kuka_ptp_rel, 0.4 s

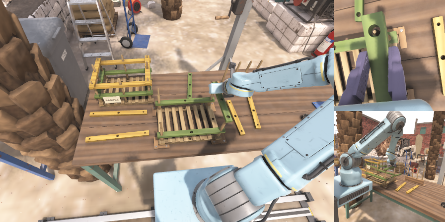R joints 71 46 67 135 -134 34 -95, 509 -127 201, 62 1 -78, 0 -100 -1, 25. Torso joints 579. Base. Head -6 54. Camera 12 177 756, 58 -6 -81, -10 -100 0

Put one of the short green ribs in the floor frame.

PTP_REL {A1 -2.26, A2 7.69, A3 -3.16, A4 1.12, A5 -11.88, A6 7.80, A7 2.84}
GRIP(17.0)
